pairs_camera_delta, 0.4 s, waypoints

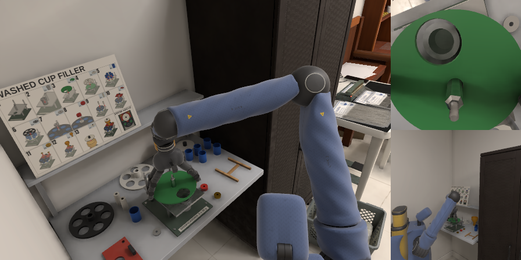R -84 215 1012, 10 84 54, -94 26 -23, 152, tips 0 -98 173, 15 95 176, -15 95 175. Base. Camera 838, -10 -84 -54

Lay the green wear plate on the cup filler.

position x=+0 y=+8 z=+5 rotation rx=+0.0 ry=-0.5 rz=-0.3 thumb thumb_x=+0 thumb_y=+17 thumb_z=+7 index index_x=+0 index_y=-13 index_z=+6 middle middle_x=+0 middle_y=-12 middle_z=+5 | base forward=+0 left=+0 turn_left=+0.0
